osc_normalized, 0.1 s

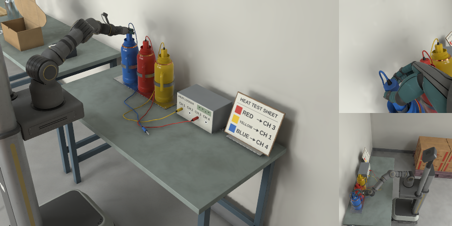R 702 282 314, 80 44 -41, 47 -88 -1, 24, tips 14 20 104, 18 56 105, 4 57 105. Base. Camera -504 -1438 1083, 56 64 -53, 75 -66 1

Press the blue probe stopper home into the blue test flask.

[0.001, -0.002, -0.044, 0.000, 0.000, 0.000, 0.76, 0.000, 0.000, 0.000, 0.000, 0.000, 0.000, 0.000, 0.000, 0.000, 0.000, 0.000, 0.000]
